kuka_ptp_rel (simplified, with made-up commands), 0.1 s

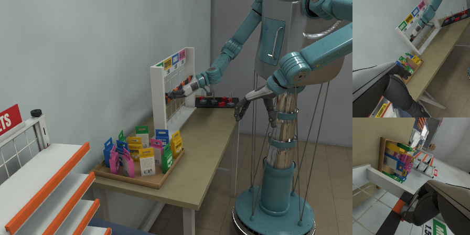R joints 35 10 -69 71 -44 -45 13, 573 -43 227, 83 -45 -33, 48 88 0, 11, tips 16 27 124, 15 63 125, 6 44 63. L joints 33 91 -61 100 122 -35 -60, 359 441 286, 0 0 -100, -71 70 0, 96, tips 15 12 123, 21 -106 124, 4 -106 125. Torso joints 508. Base. Camera 751 1290 703, -13 -91 -40, -99 16 -4

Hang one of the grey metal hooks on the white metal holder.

R: PTP_REL {A1 -0.22, A2 -0.31, A3 -0.05, A4 -1.10, A5 -1.06, A6 0.48, A7 1.11}
R: GRIP(0.0)
